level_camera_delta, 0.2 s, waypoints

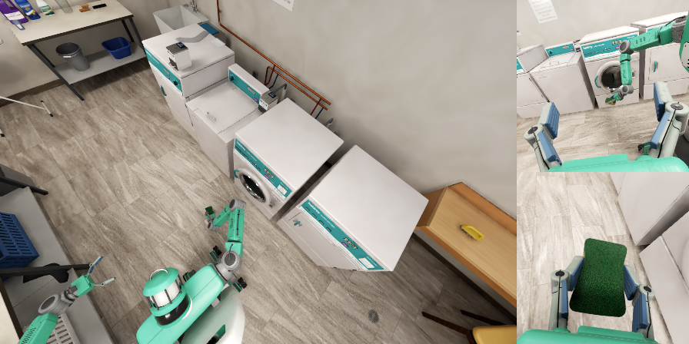R -274 1631 362, -31 64 70, 91 0 41, 53. L -662 1096 -56, 70 15 70, 71 -2 -70, 116. Base. Camera 2276, 10 90 43, 99 -11 0

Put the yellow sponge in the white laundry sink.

R500500500500500500499 L500500499500500500500 B560499500
